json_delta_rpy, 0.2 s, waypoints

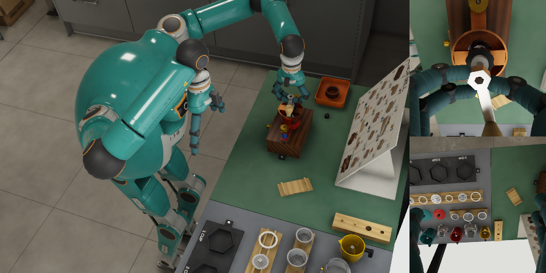R 375 -206 472, 1 0 -100, 0 100 0, 126, tips 0 -75 146, 12 74 147, -12 74 147. L 469 205 197, -2 0 -100, 100 -6 -2, 12, tips 0 17 129, 12 -14 131, -12 -8 130. Base. Camera 789 -893 1352, -35 56 -75, 91 40 -12

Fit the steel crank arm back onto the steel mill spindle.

{"right": {"position": {"x": -0.1, "y": 0.0, "z": 0.0}}, "left": {"position": {"x": 0.1, "y": 0.1, "z": -9.6}, "rotation": {"roll": 0.0, "pitch": 0.1, "yaw": 0.2}, "grip": 0.00, "thumb": {"thumb_x": 0.0, "thumb_y": -8.8, "thumb_z": -4.6}, "index": {"index_x": 0.0, "index_y": 8.8, "index_z": -3.6}, "middle": {"middle_x": 0.0, "middle_y": 5.7, "middle_z": -3.3}}}
